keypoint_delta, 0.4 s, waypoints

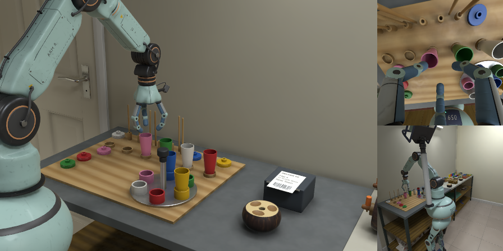R -136 544 1456, 0 100 0, 31 0 -95, 56, tips 0 -36 147, 31 17 146, -31 18 146. Base. Camera 683, 0 35 94, 100 -1 0

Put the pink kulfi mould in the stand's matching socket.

R488512525501499498499501507i501500500m500500500 B500500500
